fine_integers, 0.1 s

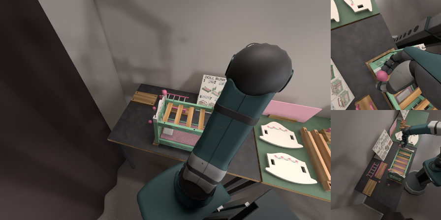R 313 -398 343, 56 -22 -80, -74 30 -60, 31, tips 15 24 124, 22 70 125, 3 70 125. Base. Camera 9 139 895, 57 -29 -77, -45 -89 0
31349,-39758,34347,-15068,22201,-7389,3130,1480,2373,12449,2166,7036,12537,338,6969,12509,0,0,0

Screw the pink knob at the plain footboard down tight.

31318,-39889,34339,-19580,17072,-5674,3255,1493,2296,12447,2161,7090,12539,336,7024,12510,2,-1,2
